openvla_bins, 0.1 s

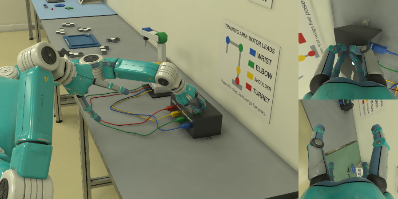R -116 -22 1119, 60 30 74, 77 3 -64, 126, tips 0 -73 123, 72 0 123, 0 72 123, -72 0 123. L 194 34 1692, 62 58 52, -26 78 -56, 10, tips 0 11 122, 13 0 124, 0 -13 123, -12 0 122. Base. Camera 848, 1 -91 -42

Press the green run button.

128 128 128 128 128 128 255 128 128 128 128 128 128 128 128 128 128 128 128 128 128 128 128 128 128 28 128 128 128 128 128 128 128 128 128 128 128 128 128 128 128
